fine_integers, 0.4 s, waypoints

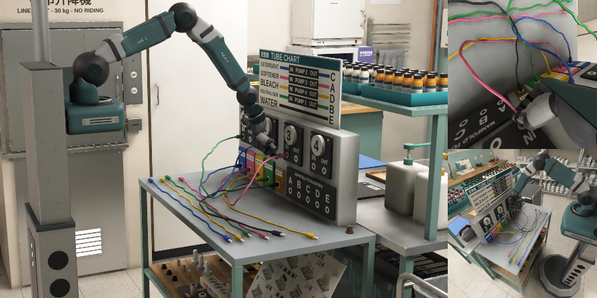R 690 -59 179, 53 -57 -62, 0 74 -68, 0, tips 16 36 124, 17 53 126, 7 44 64. Camera -388 -2023 707, 40 89 -22, 91 -41 0
69008,-5930,17855,-2711,24308,-9467,0,1599,3621,12397,1697,5305,12566,672,4417,6391

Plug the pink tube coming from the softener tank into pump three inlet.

71056,-5931,18198,-2713,24197,-9429,11,1976,7123,10597,2351,1876,10547,669,4412,6380
